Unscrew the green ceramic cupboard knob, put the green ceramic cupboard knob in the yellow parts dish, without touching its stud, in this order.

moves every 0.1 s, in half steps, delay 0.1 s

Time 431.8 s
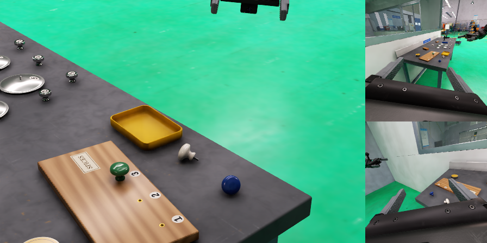C529 R530588506487511401401494513110e602553583 L611582377408507538538526588110e738578340

hold
R500506500 L500506500
R500520500e500518500 L500520500e500518500
R500536500e500536500 L500538500e500536500
R500550500e500550500 L500550500e500550500
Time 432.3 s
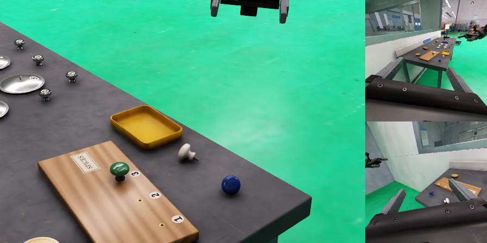C529 R530590506487510401401494513110e601554583 L611584377408507538538527588110e738579340

R500552500e500552500 L500552500e500552502
R500548500e500550500 L500546500e500550500
R500530500e502538502 L500532500e500538498
hold
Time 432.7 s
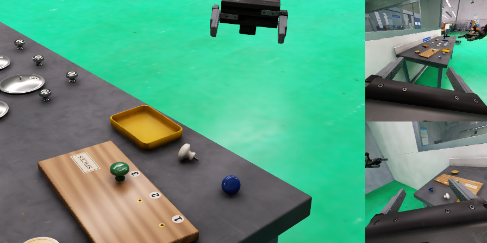C529 R529600506487510401401494513110e601563583 L611593377408507538538526588110e738588341

hold
hold
hold
hold
hold
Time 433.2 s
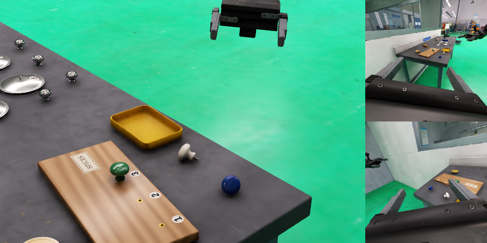C529 R529600506487510401401494513110e602566583 L611594377408507538538526588110e738591340

R498502498500500498500
R493506493501502492500
R483512483503506484500
R472516472506510473500
R461522463507514463500e480534474
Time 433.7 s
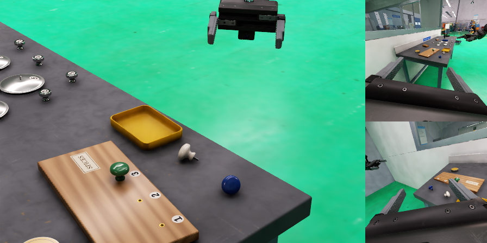C529 R528602504485512402401500515110e601567582 L611594377408507538538527588110e738591340

R454526456508518453500e473542466
R447528448508522447500e468546459
R441526443509524443500e460544451
R439524439511528439500e453542446
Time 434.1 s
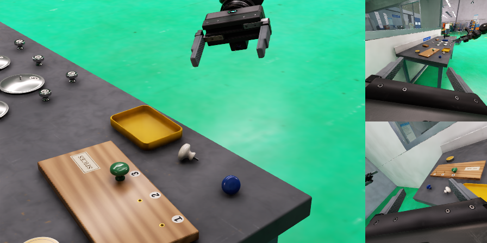C529 R519606496479522405408529527110e596574576 L611594377408507538538527588110e738591340

R436518437511530437500e449540440
R438512437511532439500e445534439
R438506437509534441500e440528433
R441498443509536445500e440522435
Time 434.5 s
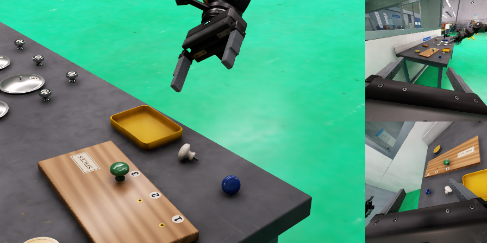C529 R507610484474537411433559545110e586581565 L611594377408507538538526588110e738591340

R443490449510536451500e442514435
R448484456509534459500e445508441
R453478462507532465500e449502444
R461478469506530471500e456498452
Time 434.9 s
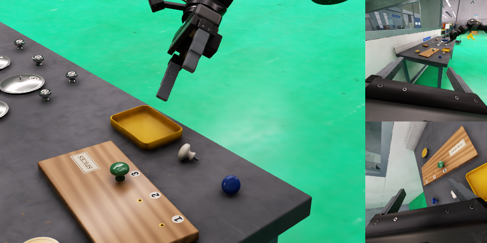C529 R496608475468550420466573560110e575584553 L611594377408507538538526588110e738591340

R468478477506526477500e464496459
R477482484505520484500e473496470
R483488489501512490500
R492494497500506496500
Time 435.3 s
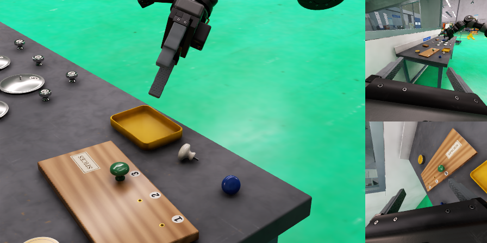C529 R490604471463558427486574566110e568584545 L611594377408507538538526588110e738591340

R498498500
hold
hold
hold
R498500500
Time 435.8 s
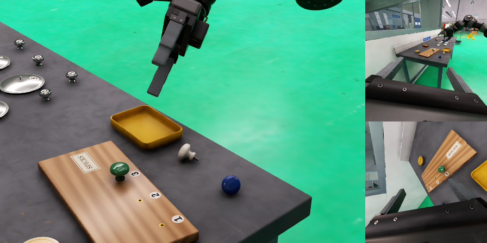C529 R490604470463558427488575565110e567584545 L611594377408507538538527588110e738591340

R490502501500504498500
R472506504499514494500
R451514508499528486500e485504469
R429522512498540480500e478506452
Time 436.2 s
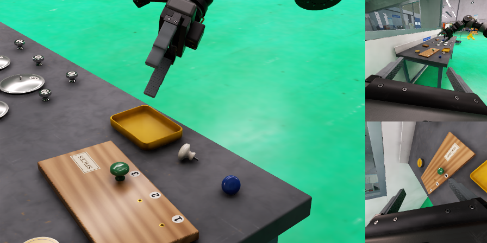C529 R487605471460559429493575566110e566583544 L611594377408507538538527588110e738591340

R415532513498552472500e468506436
R409542514499562464500e462500427 L500500500
R412550510500570456500e456494413
R426558502502572450500e451484402
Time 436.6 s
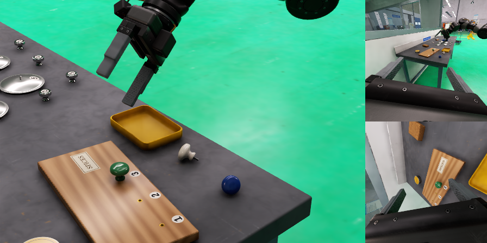C529 R471611474451566443530574561110e561584533 L611594377408507538538526588110e738591340

R447560489503572444500e449474394
R470556476507570441500e449462392
R495546462511566439500e450450390
R516532454515560441500e455442393
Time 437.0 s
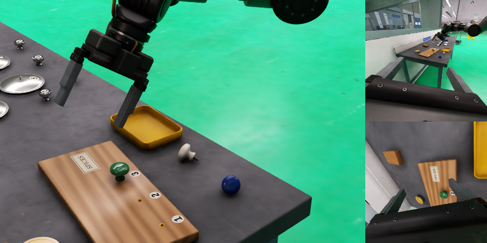C529 R462622471458584466576553537110e551580515 L611594377408507538538526588110e738591340

R536516447519552442500
R546498450524542450500
R552484453524532456500
R551478462523524464500
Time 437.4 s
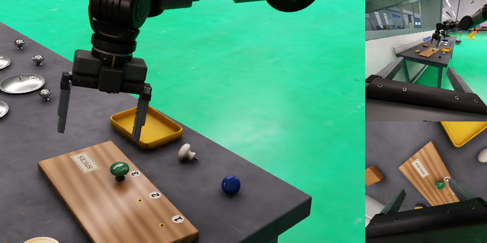C529 R468625462483598487597519513110e543568496 L611594377408507538538526589110e738591340

R544476470520518472500e484446451
R533480481516512481500
R519486488509508489500
hold
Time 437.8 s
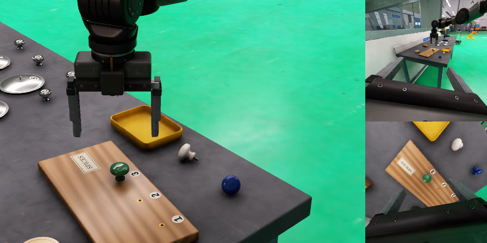C529 R475621457499600499600501503110e540558486 L611594377408507538538526588110e738591340

R502498500
hold
hold
R500510500500500500460
R500524500500500500460
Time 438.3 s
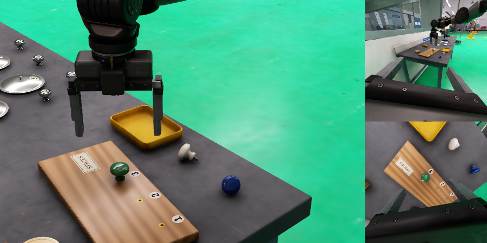C529 R476620457500600500600500502110e540557485 L611594377408507538538526588110e738591340

R500542500500500500460
R498554500500500500460
R498558500500500500467
R498556498
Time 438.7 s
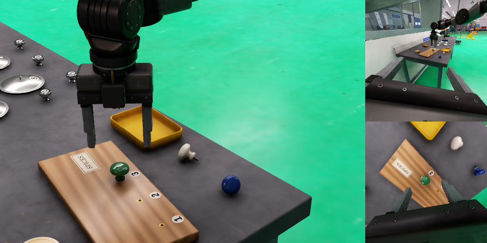C529 R476627457500600500600500502069e541559485 L611594377408507538538526588110e738591340

R500550498
R500542498
R500530500
R500518500
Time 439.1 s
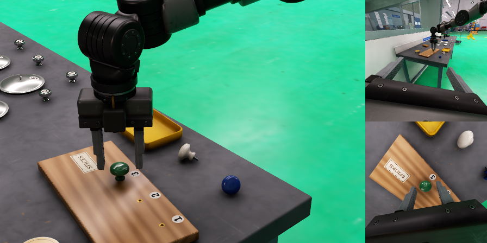C529 R476636456501600500600499502050e541560484 L611594377408507538538526588110e738591340

R500508500
hold
hold
hold
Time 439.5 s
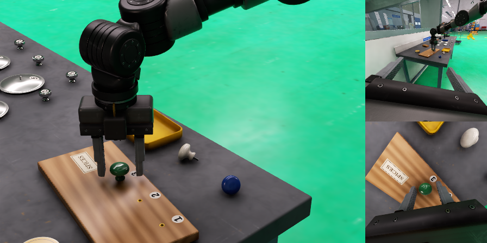C529 R476639456500600500600500502050e542561483 L611594377408507538538526588110e738591340

R498500500500500500489
R498502498500500500475
hold
hold
hold
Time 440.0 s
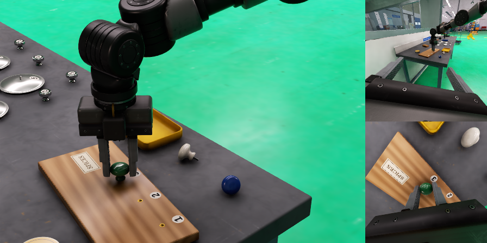C529 R475639456500600500600500502031e542560483 L611594377408507538538526588110e738591340

R500502500500498500500
R500502500500488500500
R500502500500474500500e504508502
R500502498500454500500
R500502498500434500500e504506502
